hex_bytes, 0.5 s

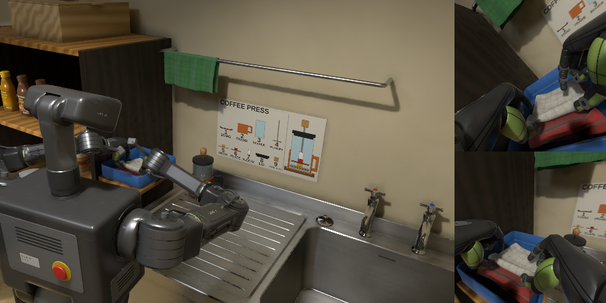R -276 634 1291, -53 73 43, 35 -27 90, 17, tips 15 24 124, 15 69 125, 7 43 74, -10 40 65, -22 40 58. L -360 634 1333, 11 91 40, -30 41 -86, 18, tips 15 -24 124, 15 -70 125, 7 -43 72, -10 -40 66, -22 -40 58. Base. Camera 832, 2 40 92, 100 -4 0

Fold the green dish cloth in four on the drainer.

8C08276E2800800800D308008008008008008008008008008008008008047F980C81F7A36AE800800800D198008008008008008007F37FF80E8008008007FD80280E800800800
